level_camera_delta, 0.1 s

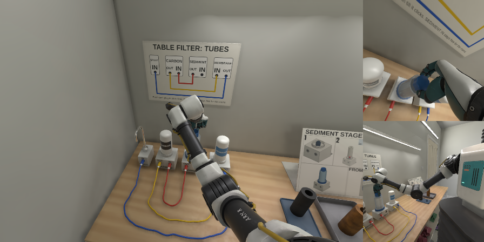R 60 496 654, -1 100 0, 35 0 94, 36, tips 13 21 124, 24 72 125, 6 72 125, -10 41 57, -22 41 52. Base. Head -36 33. Camera 725, 0 55 84, 100 0 0

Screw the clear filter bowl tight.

R499500499499556499485t506530491i498484496m500486495r500500500l500501500 B500500500
